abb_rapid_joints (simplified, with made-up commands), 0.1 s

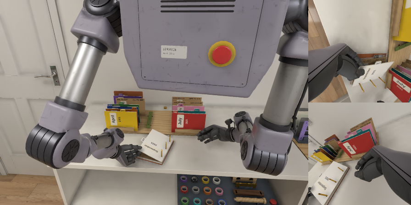R joints -12 -5 93 59 -59 -6, 353 -32 82, -19 86 -47, 98 13 -15, 4, tips 15 37 125, 21 57 125, 5 57 125, -12 57 122, -30 58 110. L joints -44 12 106 54 -25 93, 229 240 53, 70 -69 -17, -12 -36 93, 6, tips 15 -37 124, 21 -58 125, 5 -57 124, -12 -43 56, -28 -40 51. Torso joints 713. Base. Camera -479 -27 690, 86 23 -46, 25 -97 -2
T_ROB_R: MoveAbsJ [-12.4,-4.8,92.6,58.7,-59.4,-5.8], v10, fine, tool0;
T_ROB_R: g_MoveTo 4.5;
T_ROB_R: Set_thumb [15.1,37.1,124.6];
T_ROB_R: Set_index [21.3,56.6,125.3];
T_ROB_R: Set_middle [5.0,56.5,124.9];
T_ROB_R: Set_ring [-11.6,56.9,121.7];
T_ROB_R: Set_little [-30.3,57.7,109.5];
T_ROB_L: MoveAbsJ [-43.5,12.1,105.5,54.5,-25.2,92.8], v10, fine, tool0;
T_ROB_L: g_MoveTo 5.6;
T_ROB_L: Set_thumb [15.2,-36.6,123.6];
T_ROB_L: Set_index [21.4,-57.7,125.1];
T_ROB_L: Set_middle [5.0,-56.6,124.4];
T_ROB_L: Set_ring [-11.8,-42.7,55.7];
T_ROB_L: Set_little [-27.7,-40.1,50.7];
Set_torso [713.0];
Set_base [0.0,0.0,0.0];

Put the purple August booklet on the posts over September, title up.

T_ROB_R: Set_thumb [15.2,37.1,124.7];
T_ROB_R: Set_index [21.2,56.7,125.0];
T_ROB_R: Set_middle [5.0,55.7,124.9];
T_ROB_R: Set_ring [-11.9,57.0,121.7];
T_ROB_R: Set_little [-30.6,58.1,109.5];
T_ROB_L: MoveAbsJ [-45.9,15.4,106.0,58.7,-23.1,91.2], v200, fine, tool0;
T_ROB_L: g_MoveTo 7.6;
T_ROB_L: Set_thumb [15.2,-35.9,123.6];
T_ROB_L: Set_index [21.2,-59.1,124.7];
T_ROB_L: Set_middle [5.0,-57.2,124.6];
T_ROB_L: Set_ring [-11.6,-42.7,55.6];
T_ROB_L: Set_little [-27.3,-39.4,51.2];
Set_base [-0.1,0.2,0.0];
